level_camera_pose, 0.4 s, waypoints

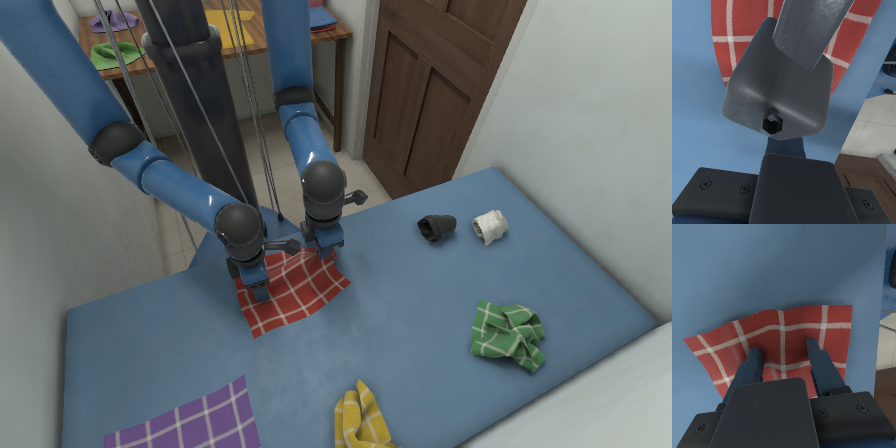R -158 679 344, 0 100 0, -36 0 93, 55. L -12 630 402, 0 100 1, -40 -1 92, 2. Base. Camera 1444, 2 79 61, 100 -2 0
R461670336500600500464500593055 L497658351500600501460499592002 B500500500

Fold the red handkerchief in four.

R461671336500600500465500593054 L497658351500600501460499592004
